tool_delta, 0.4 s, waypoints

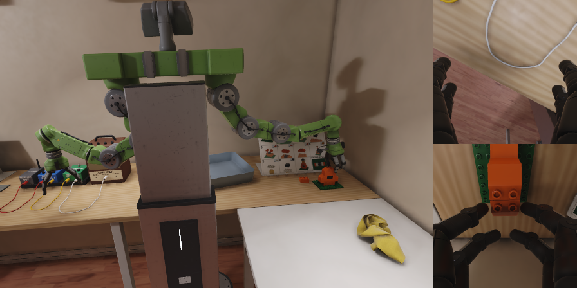R 617 570 1173, 21 98 4, -12 -1 99, 38, tips 19 -27 147, 18 27 147, -18 14 142, -18 -13 142. L -750 537 1011, 0 100 0, 82 0 58, 126, tips 18 74 147, 18 -74 147, -18 -74 147, -18 74 147. Base. Camera 673, -1 33 94, 100 4 0

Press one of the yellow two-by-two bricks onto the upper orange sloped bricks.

R499501492500500500508t500495500i500504500m500516504r500483504 L500500500 B500500500
